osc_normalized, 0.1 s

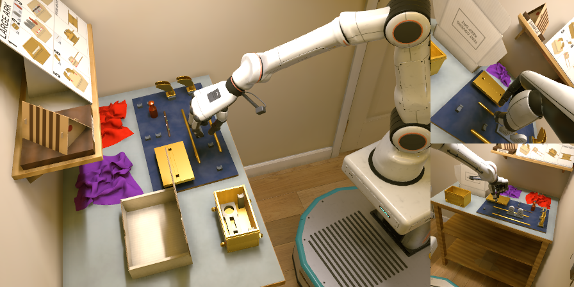R 562 -366 126, 10 -20 -97, 98 -15 13, 5, tips 22 47 176, 23 85 178, 9 62 106, -14 57 94, -30 56 85. Camera 885 507 1136, -25 -61 -76, -89 44 -6

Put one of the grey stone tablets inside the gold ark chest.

[-0.015, -0.097, 0.002, -0.040, -0.002, 0.011, 0.91, 0.000, 0.000, 0.000, 0.000, 0.000, 0.000, 0.000, 0.000, 0.000, 0.000, 0.000, 0.000, 0.000, 0.000, 0.000]
